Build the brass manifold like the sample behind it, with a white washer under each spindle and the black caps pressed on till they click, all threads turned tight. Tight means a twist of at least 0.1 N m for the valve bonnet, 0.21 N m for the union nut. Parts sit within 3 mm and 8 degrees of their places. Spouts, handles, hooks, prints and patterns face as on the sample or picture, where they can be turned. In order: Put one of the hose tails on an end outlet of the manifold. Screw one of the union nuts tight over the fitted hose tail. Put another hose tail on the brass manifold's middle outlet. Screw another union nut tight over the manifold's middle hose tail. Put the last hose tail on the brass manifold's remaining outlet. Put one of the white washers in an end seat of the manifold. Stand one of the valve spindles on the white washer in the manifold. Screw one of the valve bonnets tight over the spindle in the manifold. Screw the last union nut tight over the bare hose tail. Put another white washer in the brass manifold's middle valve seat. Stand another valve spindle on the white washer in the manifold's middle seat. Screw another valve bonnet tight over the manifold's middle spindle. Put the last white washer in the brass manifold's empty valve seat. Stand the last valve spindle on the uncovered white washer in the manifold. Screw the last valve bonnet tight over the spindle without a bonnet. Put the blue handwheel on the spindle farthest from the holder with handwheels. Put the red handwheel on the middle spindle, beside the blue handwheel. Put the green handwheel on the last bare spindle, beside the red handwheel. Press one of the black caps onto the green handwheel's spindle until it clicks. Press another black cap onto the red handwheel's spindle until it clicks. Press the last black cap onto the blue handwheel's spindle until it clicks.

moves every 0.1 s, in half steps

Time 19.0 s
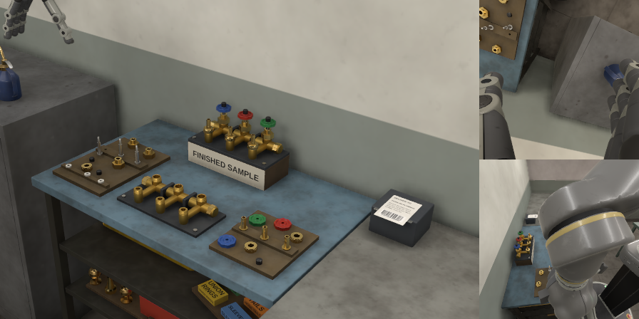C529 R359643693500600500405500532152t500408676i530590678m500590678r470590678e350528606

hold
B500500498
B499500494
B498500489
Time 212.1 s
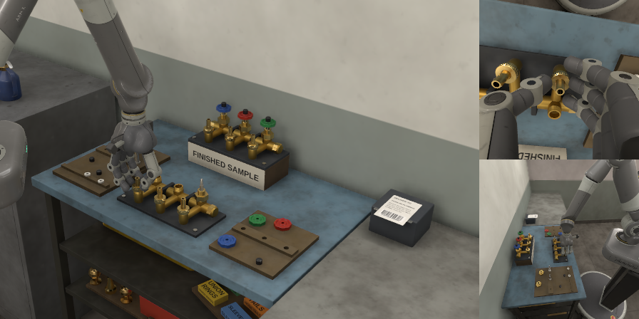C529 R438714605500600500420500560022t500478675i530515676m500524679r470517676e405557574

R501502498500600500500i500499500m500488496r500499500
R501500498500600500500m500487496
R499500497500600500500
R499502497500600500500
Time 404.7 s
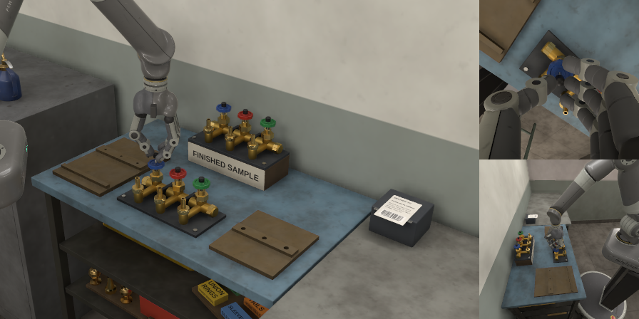C529 R449697620496600500600504503010t500484675i530513677m500517678r470513677e393556586

R490516498500500470500
R489514500500500477500
R496512500
hold
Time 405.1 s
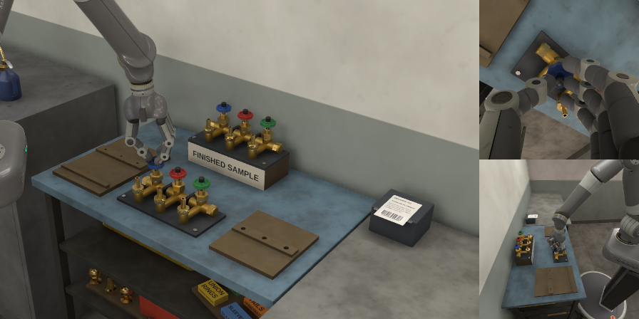C529 R448701620511599500599489503009t500484676i530513677m500516678r470513677e387555588

hold
hold
R500502500
Rm500497499
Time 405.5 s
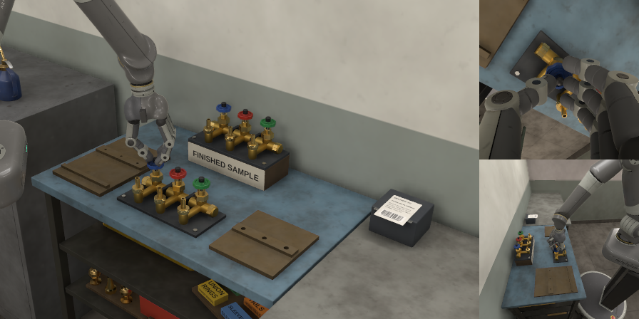C529 R448701620511599500599489503009t500484676i530513677m500516678r470513677e387555588

Rt500501500m500499500
Rt500499500m500501500
Rt500498500i500502500m500502500r500502500
Rt500496500i500504500m500503500r500504500
Rt500495500i500505500m500504500r500505500
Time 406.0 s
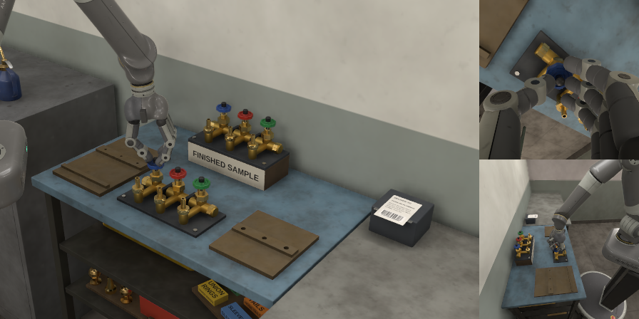C529 R448701620511599500599489503014t500482676i530515677m500519678r470515677e387555588

hold
Rt500496500m500501500
hold
R504490500500500511500i500501501r500501501
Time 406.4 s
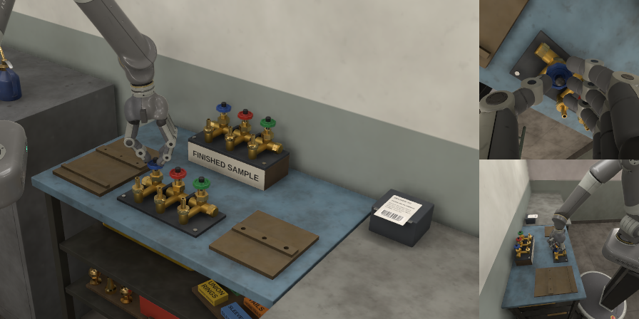C529 R448701620511599500599489503020t500478676i530518677m500521678r470518677e387555588

R511478500501500522500i500502501r500502501
R513482499500500517500
hold
R497498501i500501500r500501500
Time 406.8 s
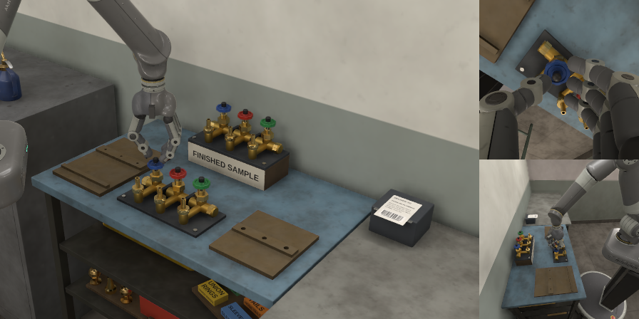C529 R449698620500600500600500503020t500477676i530520678m500521678r470520678e392556586

R497498501502500501500
hold
hold
Rt500503500i500498500m500497500r500498500
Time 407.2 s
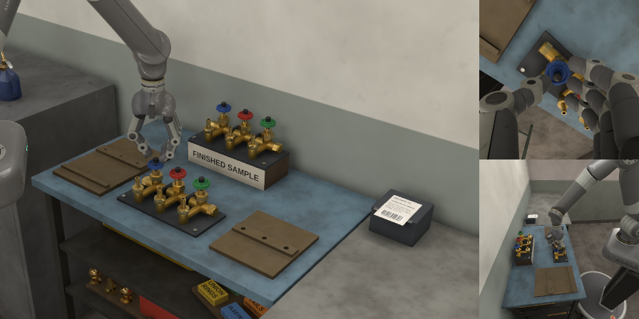C529 R449698620500600501600500503020t500477676i530520678m500521678r470520678e392556586

R500500500t500505500i500495500m500495500r500495500
Rt500505500m500495500
Rt500505500i500495500m500495500r500495500
Rt500505500i500495500m500495500r500495500
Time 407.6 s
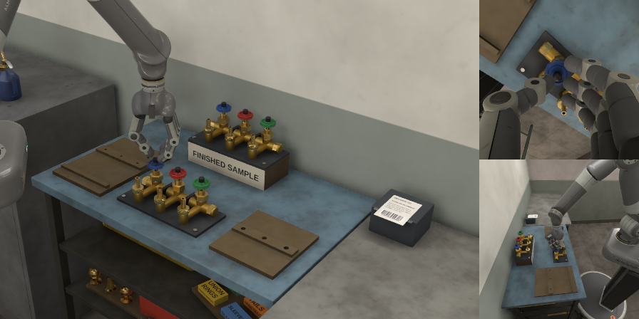C529 R449698620500600501600500503010t500482676i530515678m500516678r470515678e392556586

Rt500505500i500495500m500495500r500495500
Rt500505500i500495500m500495500r500495500
Rt500505500i500495500m500495500r500495500
Rt500503500i500499500m500498500r500499500
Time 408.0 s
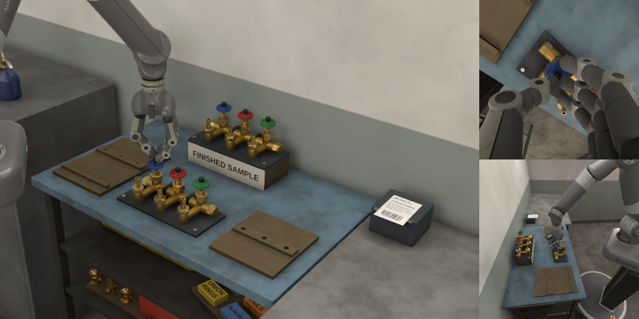C529 R449698620500600501600500503000t500488676i530509678m500510678r470509678e392556586

R500504500t500505498i500497499m500497499r500497499
R500510500t500513494i500493497m500492497r500493497
R500514500t500520490i500489496m500488495r500489496
R500514500t500517492i500492497r500492497
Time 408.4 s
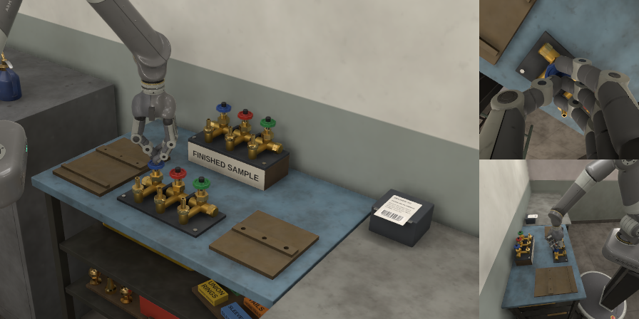C529 R449699620500600501600500503000t500492674i530503676m500510678r470503676e393556586

R501516498t500511494i500498499m500490496r500498499
R503522499t500507497i500502501m500491497r500502501
R503526499t500503499i500505502m500493498r500505502
R503530499t500501500i500505502m500494499r500505502
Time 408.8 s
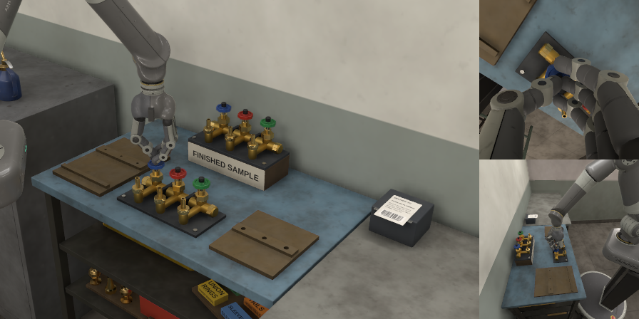C529 R449700620500600501600500503000t500492674i530503676m500511678r470503676e393556587

R503532499
R503528499
R503518499
R503506499
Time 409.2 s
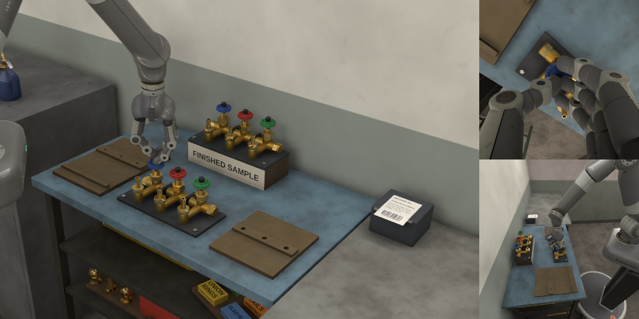C529 R449700620500600501600500503000t500491674i530505677m500510678r470505677e393557587

R501496498
R501488498
R500488500t500504499
Rt500505498
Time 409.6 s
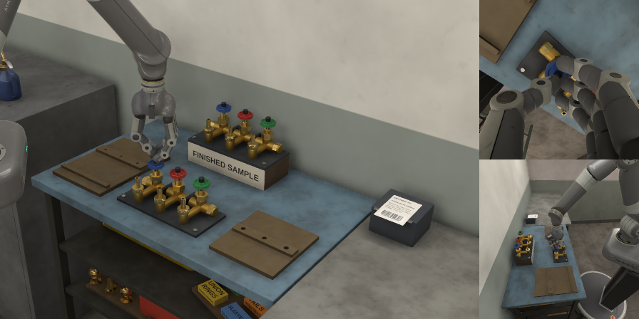C529 R449698620500600501600500503000t500490675i530505677m500510679r470505677e392556585

Rt500506498i500499500r500499500
Rt500506498m500494498
R501498498
R499478497t500492504i500514505m500508503r500514505
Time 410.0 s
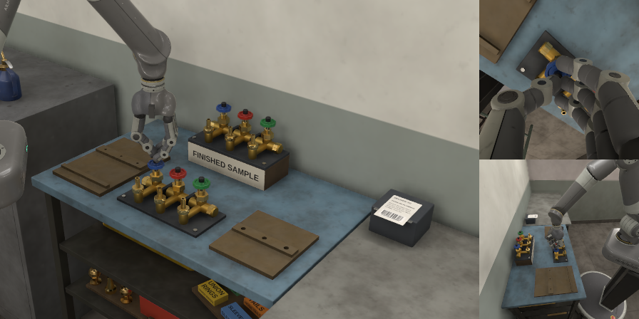C529 R449698620500600501600500503000t500491675i530504677m500510679r470504677e392556585

R499452497t500454510i500546510m500542507r500546510
R493428491t500427504i500573504m500561504r500573504
R486412480t500429497i500558499m500566496r500558499
R476412468t500452492i500539494r500539494
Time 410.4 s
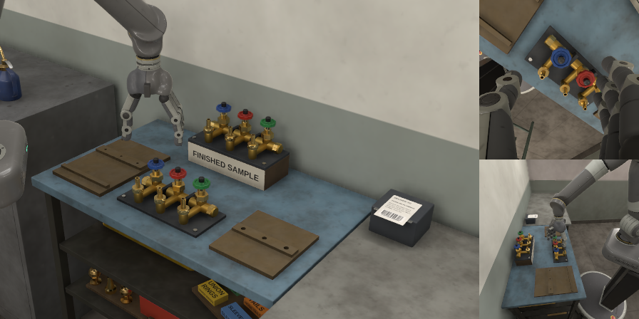C529 R448683618500600501600500503111t500432684i530568685m500567685r470568685e384549576

R469422458t500476492i500523493m500524493r500523493
R468442454t500488495
R465460455t500495497i500507497r500507497
R472474462t500497499
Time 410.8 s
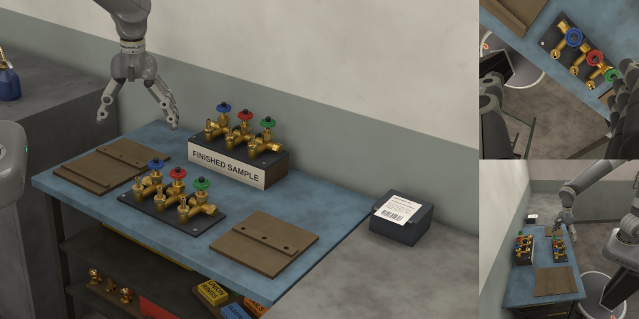C529 R440668607501600501600499503152t500408676i530590678m500590678r470590678e374543560

R479484471497500501500
R487494484
hold
R500500500
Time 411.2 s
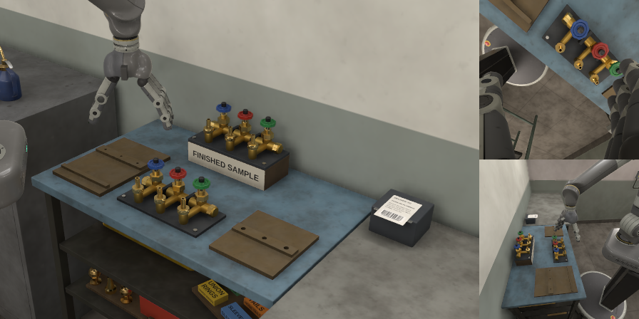C529 R437667604500600500600500503152t500407676i530590678m500590678r470590678e372542555

hold
hold
hold
hold
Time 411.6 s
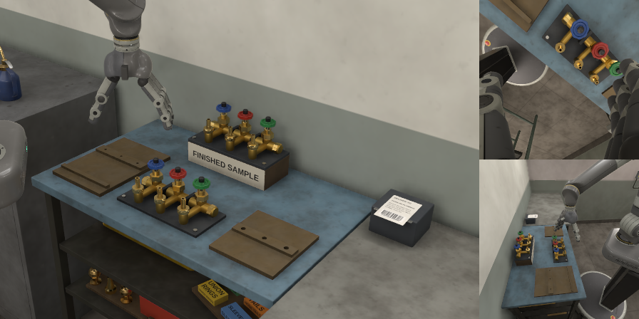C529 R437667604500600500600500503152t500407676i530590678m500590678r470590678e372542555

hold
hold
hold
hold
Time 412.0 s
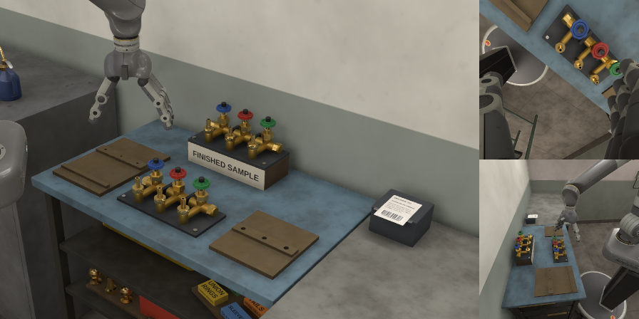C529 R437667604500600500600500503152t500407676i530590678m500590678r470590678e372542555

done
